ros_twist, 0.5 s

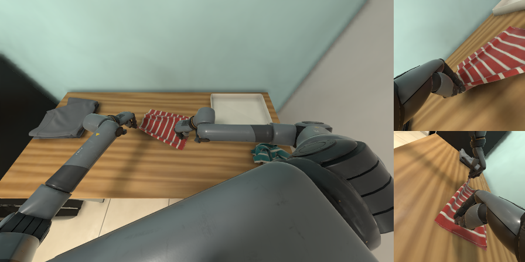R 460 -86 876, 2 3 -100, 64 77 4, 0, tips 16 43 123, 24 52 125, 6 51 124, -13 51 121. L 629 142 878, 8 -6 -100, -81 57 -9, 0, tips 12 -46 123, 23 -42 122, 6 -54 127, -13 -47 121. Base. Head -22 58. Camera 114 -26 1487, 49 -20 -85, -38 -93 0

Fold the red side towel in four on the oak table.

right_twist: {linear: {x: 0.004, y: -0.004, z: 0.010}, angular: {x: 0.00, y: 0.00, z: 0.00}}
right_gripper: {position: 0.000}
right_thumb: {thumb_x: -0.003, thumb_y: -0.016, thumb_z: 0.003}
right_index: {index_x: 0.000, index_y: 0.010, index_z: 0.003}
right_middle: {middle_x: 0.000, middle_y: 0.005, middle_z: 0.001}
right_ring: {ring_x: 0.000, ring_y: 0.000, ring_z: 0.000}
left_twist: {linear: {x: 0.002, y: -0.001, z: 0.005}, angular: {x: 0.00, y: -0.02, z: 0.00}}
left_gripper: {position: 0.000}
left_thumb: {thumb_x: 0.000, thumb_y: 0.000, thumb_z: 0.000}
left_index: {index_x: 0.000, index_y: 0.000, index_z: 0.000}
left_middle: {middle_x: 0.000, middle_y: 0.000, middle_z: 0.000}
left_ring: {ring_x: 0.000, ring_y: 0.000, ring_z: 0.000}
cmd_vel: {linear: {x: 0.000, y: 0.000}, angular: {z: 0.000}}
head: {pan: 0.00, tilt: 0.00}
